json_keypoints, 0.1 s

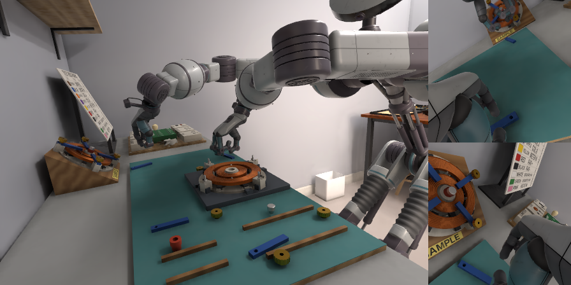R 900 -331 87, -1 0 -100, 33 -94 0, 11, tips 24 36 133, 26 80 135, 9 54 93. L 592 -243 20, 0 1 -100, -97 -22 0, 12, tips 24 -35 133, 26 -81 135, 9 -54 93. Base. Camera 923 626 313, -30 -92 -25, -94 33 -9
{"right": {"points": [900.7, -331.0, 207.5, 894.6, -316.7, 87.5, 904.7, -345.8, 87.5], "thumb": [24.4, 35.9, 133.2], "index": [26.2, 80.0, 135.0], "middle": [9.0, 54.2, 92.8]}, "left": {"points": [592.0, -243.6, 140.5, 576.3, -246.2, 20.5, 607.1, -239.1, 20.5], "thumb": [24.3, -35.4, 133.3], "index": [25.9, -80.6, 135.2], "middle": [8.7, -54.4, 93.0]}, "base": [0.0, 0.0, 0.000]}

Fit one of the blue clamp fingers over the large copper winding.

{"right": {"points": [900.6, -329.7, 208.0, 894.4, -315.4, 88.0, 904.6, -344.8, 88.1], "thumb": [24.3, 35.2, 132.9], "middle": [8.5, 53.9, 92.5]}, "left": {"points": [591.8, -242.5, 129.9, 577.4, -245.5, 9.9, 606.3, -238.9, 10.0], "thumb": [24.3, -36.2, 132.8], "index": [25.9, -78.2, 134.7], "middle": [8.7, -54.4, 92.6]}}
